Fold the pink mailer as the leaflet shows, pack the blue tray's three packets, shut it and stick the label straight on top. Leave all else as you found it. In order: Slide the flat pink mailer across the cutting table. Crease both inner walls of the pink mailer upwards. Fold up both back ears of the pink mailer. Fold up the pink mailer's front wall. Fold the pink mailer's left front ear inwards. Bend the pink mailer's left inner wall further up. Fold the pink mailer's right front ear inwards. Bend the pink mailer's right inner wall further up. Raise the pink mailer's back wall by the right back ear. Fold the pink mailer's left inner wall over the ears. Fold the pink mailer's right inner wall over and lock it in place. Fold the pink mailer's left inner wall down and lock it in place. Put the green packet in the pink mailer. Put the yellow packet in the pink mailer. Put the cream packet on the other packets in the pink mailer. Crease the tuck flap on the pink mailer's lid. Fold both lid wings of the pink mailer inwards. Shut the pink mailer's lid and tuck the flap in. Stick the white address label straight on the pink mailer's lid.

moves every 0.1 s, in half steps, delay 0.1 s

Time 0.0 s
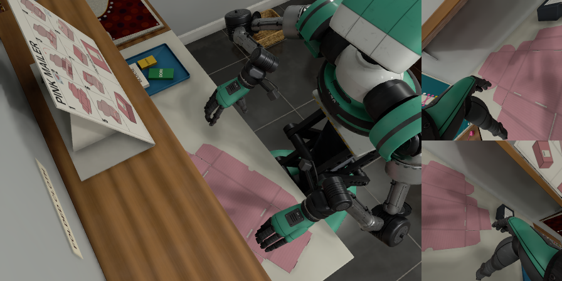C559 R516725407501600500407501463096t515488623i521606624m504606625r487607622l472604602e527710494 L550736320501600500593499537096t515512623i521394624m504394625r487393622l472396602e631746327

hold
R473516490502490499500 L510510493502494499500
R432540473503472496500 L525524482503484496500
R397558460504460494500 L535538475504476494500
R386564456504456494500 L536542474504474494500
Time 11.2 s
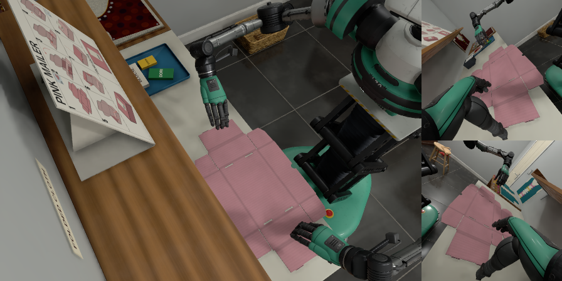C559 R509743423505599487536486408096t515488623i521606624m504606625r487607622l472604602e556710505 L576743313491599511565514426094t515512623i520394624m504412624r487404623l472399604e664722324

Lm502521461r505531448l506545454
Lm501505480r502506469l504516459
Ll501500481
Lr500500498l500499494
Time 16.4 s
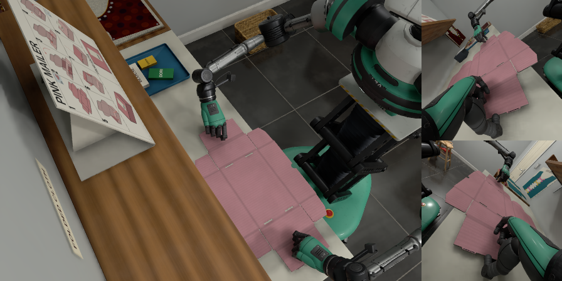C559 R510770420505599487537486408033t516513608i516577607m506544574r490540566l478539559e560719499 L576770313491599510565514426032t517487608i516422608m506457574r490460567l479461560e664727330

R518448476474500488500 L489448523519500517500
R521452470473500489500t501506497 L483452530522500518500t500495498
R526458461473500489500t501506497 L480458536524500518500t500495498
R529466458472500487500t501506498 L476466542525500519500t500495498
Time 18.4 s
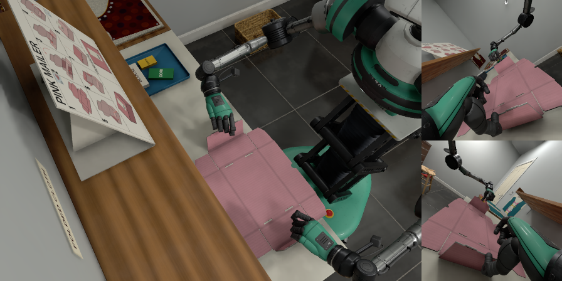C559 R517752410516589457533454417030t516516607i516577607m506544574r490540566l478539559e563722499 L569752324469589535559546434029t516484607i516422608m506457574r490460567l479461560e663731334

R452508507541500516500 L486508456466500470500t499500500
R438504476536502516500t500501500 L449504458471498476500
R429504443523502511500 L417504464482500484500
R426506418512500506500 L391506472492500493500
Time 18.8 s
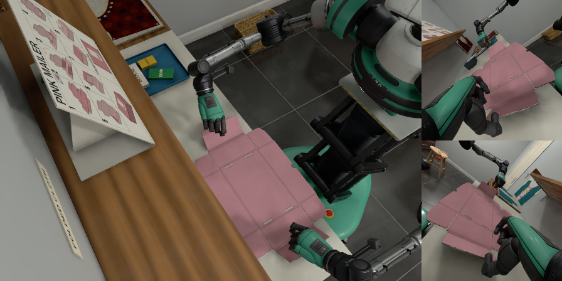C559 R507755413507598482536480409030t516516607i516577607m506544574r490540566l478539559e555716494 L568755314487598515565519427030t516484607i516422608m506457574r490460567l479461560e657724327

R442522406 L388520493496500497500
R472546403 L399546521
R496552427 L431550532
R505530460 L466530523
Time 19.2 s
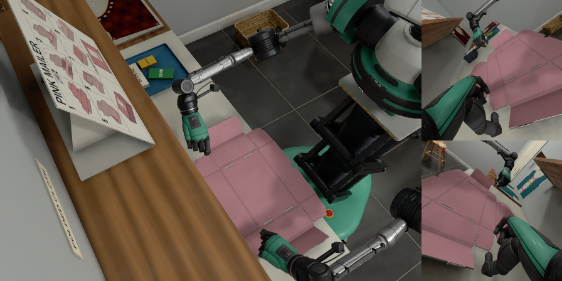C559 R496760395506599487537486408029t516517607i516577607m506544574r490540566l478539559e548711471 L547760311492599511566514426030t516484607i516422608m506457574r490460567l479461560e635715329

hold
hold
L501500502
R500504500 L501504502
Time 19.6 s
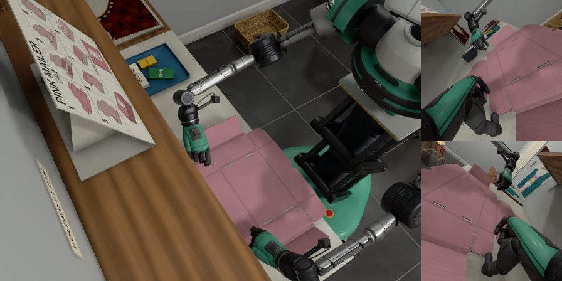C559 R496763390505599487537486408029t516517607i516577607m506544574r490540566l478539559e548711466 L543764314491599510566514426030t516484607i516422608m506457574r490460567l479461560e631714331

R500524500 L499524503
R501544502 L498544505
R501550502 L498548505
R501538497 L497538504
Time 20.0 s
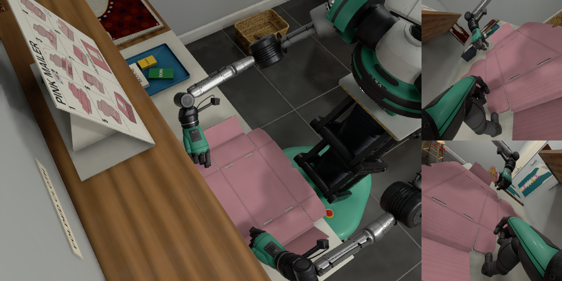C559 R496768391505599487537486408029t516517607i516577607m506544574r490540566l478539559e549712464 L543768314491599510566514426030t516484607i516422608m506457574r490460567l479461560e630714332

R504518494 L496518506
R508504489 L494504512
R509502487 L492500515
R508500485 L492498515t501499500
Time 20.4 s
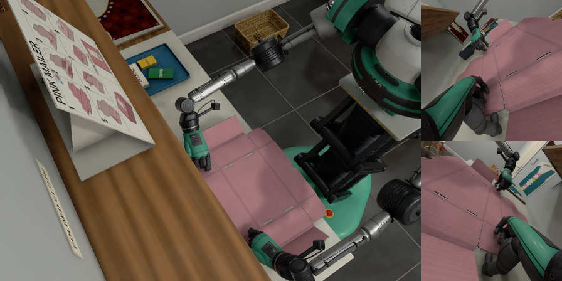C559 R497772390505599487537486408029t516517607i516577607m506544574r490540566l478539559e550712462 L542773316491599510566514426029t515484607i516422608m506457574r490460567l479461560e628714333

R507494488 L494492512
R508488489 L495488509
R507484492 L493482508
R507478492497500499500t500504498 L494478510504500503500t501496498
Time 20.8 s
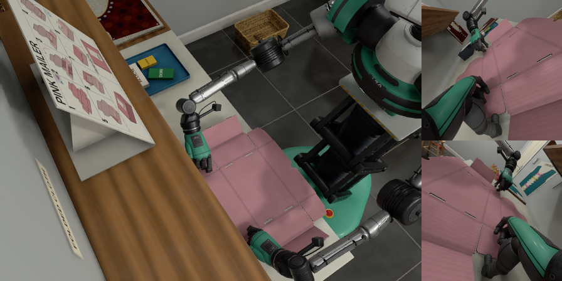C559 R497772388504599487537487408032t516514608i516577607m506544574r490540566l478539559e550713462 L542772317491599510566513426032t516486608i516422608m506457574r490460567l479461560e629715334

R508466489489500496500t500504497 L493464512508500507500t501495497
R512454483481500493500t501505497 L492452517515500513500
R516448477477500489500t501505497 L487448524519500517500t501494497
R519450471475500490500t501505497e502504508 L485452529522500518500t500495497
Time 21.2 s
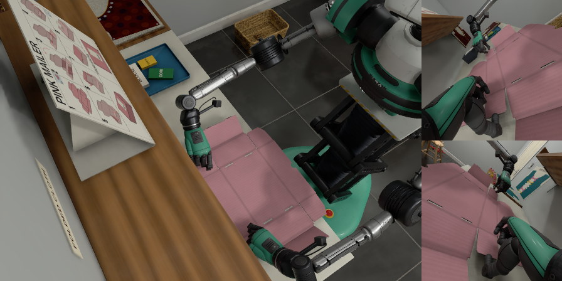C559 R498765388506598482536481409032t515514608i516577607m506544574r490540566l478539559e550713465 L541765318487598514565519426031t516485608i516422608m506457574r490460567l479461560e630716333

R523458465474500488500t501505497e505510506 L480460534522498518500t500496498
R524470462474502488500t501503498e511518504 L478470537521496517500
R524492458473506489500e519528498 L474490539524494518500
R526510452471510490500t501498500 L471508542525492519500t500502500
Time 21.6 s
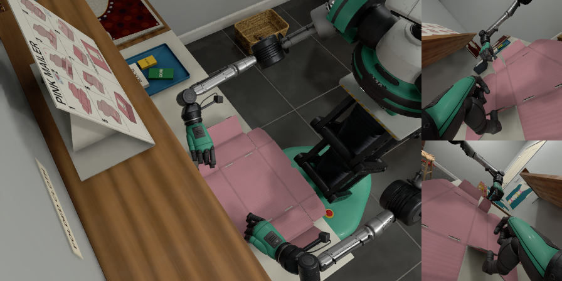C559 R502755382513593466534463413024t516521605i516577607m506544574r490540566l478539559e550714466 L537756324475593526563537431025t516479605i516422608m506457574r490460567l479461560e632718334

R532520450475510490500t500496501 L469518548520488519500t500503501
R529528449482512491500t500492502 L466526549515488513500t500507502
R523522445484514494500t500494501 L464528546514486511500t500507502
R524524453485514496500t500496501 L470522543512486512500t500505501
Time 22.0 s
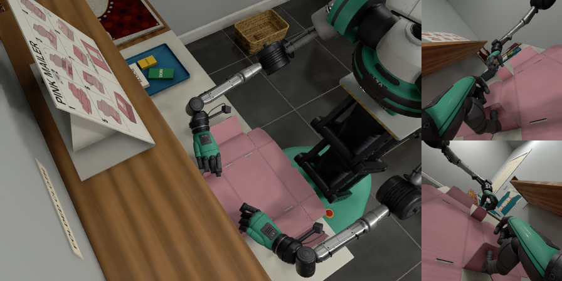C559 R507757372515585450525448418027t517519606i516577607m506544574r490540566l478539559e556721465 L531757333462585536562552441026t516481606i516422608m506457574r490460567l479461560e633724340

R527536463486512498500t500497500 L479536541510488511500
R520538473488508497500 L483538530507492510500
R506516490496504500500t500498500 L494516510503496505500
R491482509503498501500t499499500 L506484488497500499500t500500499
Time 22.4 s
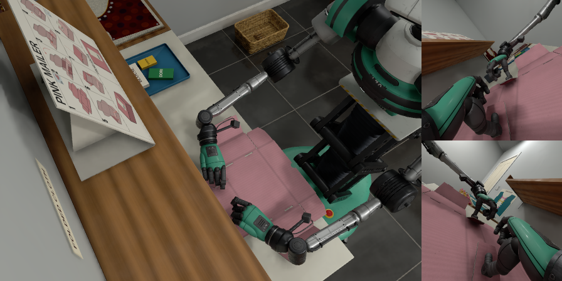C559 R512763363513580441517440422030t516516607i516577607m506544574r490540566l478539559e561726462 L526763341453580538562560450031t516485607i516422608m506457574r490460567l479461560e632728347

R485466525508494503500 L515466475495506494500
R484466532510490502500 L520466473493510490500
R483474535511488504500t500500499 L522474467491512491500t500500499
R480482536511488504500t501501499 L523482465491512491500
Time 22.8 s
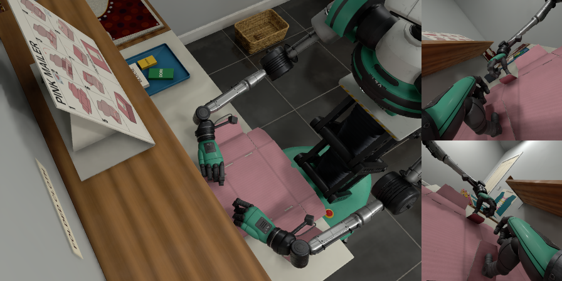C559 R510759367514582445520443420031t515515607i516577607m506544574r490540566l478539559e559724464 L528759337457582537562557446030t516484607i516422608m506457574r490460567l479461560e633727344

R478492537512490503500 L524492462491510491500t500499500
R480494538515492504500t500501500 L526494466490510489500
R495472536520494506500 L529474477484508485500
R511446532528496509500 L535450495479504479500
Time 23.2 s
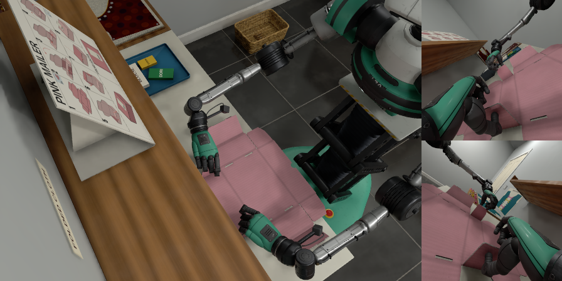C559 R505757375515587453527451417029t516517607i516577607m506544574r490540566l478539559e554720465 L533757330465587535562549438029t516483607i516422608m506457574r490460567l479461560e632723339

R534426530531500510500 L545426516476498478500e546506472
R548424531527504510500e490486567 L549424530479494479500
R539450521516506506500 L535448523488494488500
R518480509 L514480511
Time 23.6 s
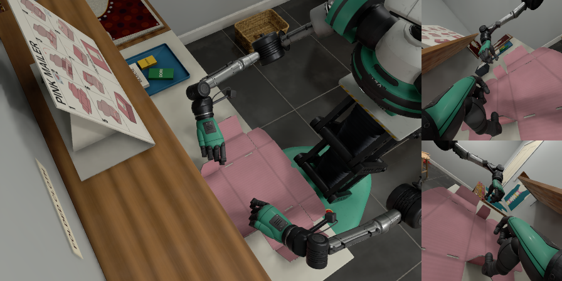C559 R510744382509595471530470410029t516517607i516577607m506544574r490540566l478539559e552717476 L541745331478595521567530433029t516483607i516422608m506457574r490460567l479461560e640723333

hold
hold
hold
hold
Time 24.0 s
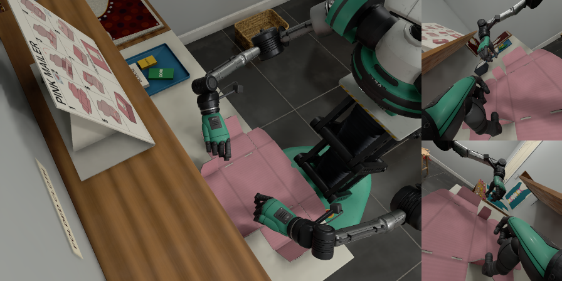C559 R512742383508596474529472408029t516517607i516577607m506544574r490540566l478539559e552716479 L543742332480596519569528433029t516483607i516422608m506457574r490460567l479461560e642724333

hold
R500496500 L502496499
R500496500
hold
